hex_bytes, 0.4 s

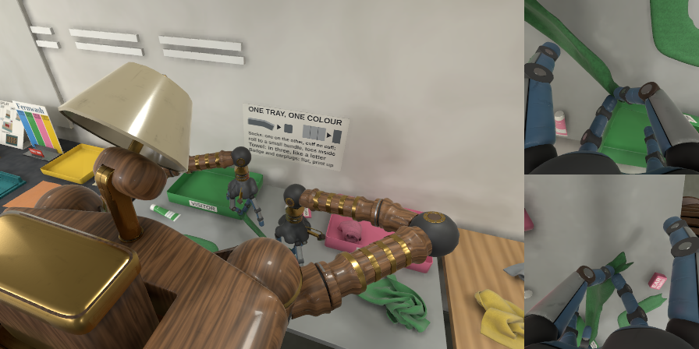R 109 946 774, 0 100 0, -98 0 -22, 0, tips 0 -7 179, 116 0 177, 0 13 179, -116 0 177. L -85 946 1010, 0 100 -1, -74 0 -67, 0, tips 0 19 177, 116 0 177, 0 0 177, -115 0 177. Base. Camera 1908, 0 60 80, 100 1 0

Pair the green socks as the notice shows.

6CEABF8027ED8117E5FFF80080080080080080080080080080080080059B9DA8018137EA7E6FFF800800800800800800800800800800800800800800800
